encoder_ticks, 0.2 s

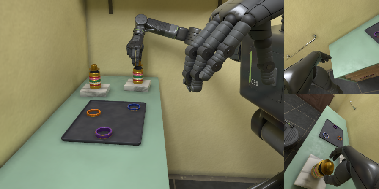R joints 91 81 -67 62 119 -98 -79, 426 -562 925, 1 1 -100, 40 92 1, 55, tips 15 12 124, 24 82 125, 6 82 126, -10 40 66, -21 39 59. L joints 10 116 35 122 106 -75 45, 396 300 1093, 0 0 -100, -100 0 0, 96, tips 15 12 123, 21 -106 124, 4 -106 125, -13 -107 122, -28 -104 102. Torso joints 186. Base. Camera 562 578 1179, -13 -92 -36, -99 13 2
3084,2970,1289,2757,3406,934,1145,55,15,12,124,24,82,125,6,82,126,-10,40,66,-21,39,59,2157,3373,2441,3433,3251,1195,2563,96,15,12,123,21,-106,124,4,-106,125,-13,-107,122,-28,-104,102,186,0,0,2048

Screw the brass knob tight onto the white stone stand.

3084,2924,1291,2696,3386,859,1037,55,15,12,124,24,82,125,6,82,125,-10,40,66,-22,40,59,2156,3373,2440,3433,3250,1195,2563,96,15,12,123,21,-106,124,4,-106,125,-13,-107,122,-28,-104,102,186,0,0,2048
